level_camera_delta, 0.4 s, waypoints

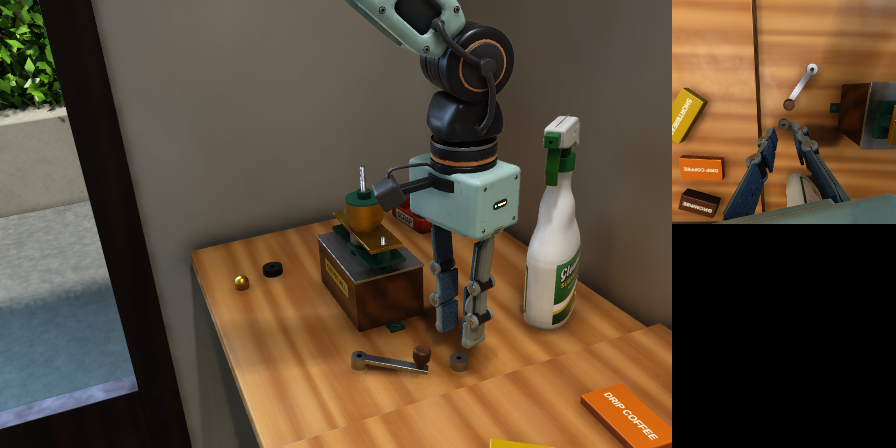R 105 404 590, -1 100 0, -59 -1 81, 26. Base. Camera 466, -3 43 90, 100 7 0

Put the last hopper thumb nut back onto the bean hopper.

R500503500500501500500
